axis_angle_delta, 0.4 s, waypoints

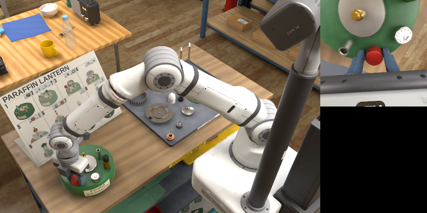R 383 528 84, -1 -1 -100, -90 -43 1, 39. Base. Camera -321 721 1074, 56 -45 -69, -63 -78 0

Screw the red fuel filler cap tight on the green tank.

position: 0.0 0.0 0.0; rotation: 0.01 0.00 1.00 50.8
base: 0.0 0.0 0.0
